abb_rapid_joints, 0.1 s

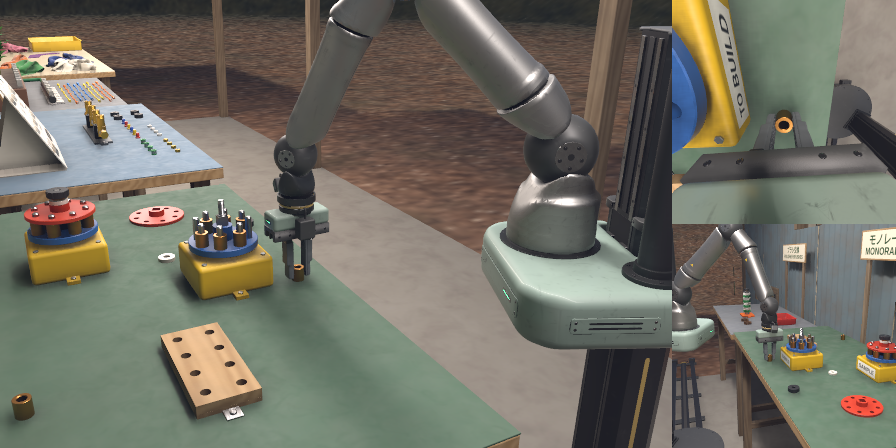R joints 3 37 -11 118 15 25 37, 477 -92 21, 1 0 -100, -88 -47 0, 23. Torso joints 524. Base. Camera 434 1013 527, -3 -94 -35, -100 3 0
MoveAbsJ [2.8,37.5,-10.8,118.1,15.2,25.4,36.8], vmax, fine, tool0;
g_MoveTo 23.0;
Set_torso [523.9];
Set_base [0.0,0.0,0.0];

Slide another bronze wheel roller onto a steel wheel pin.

MoveAbsJ [0.9,33.5,-13.0,117.7,14.2,30.0,38.9], vmax, fine, tool0;
g_MoveTo 13.0;
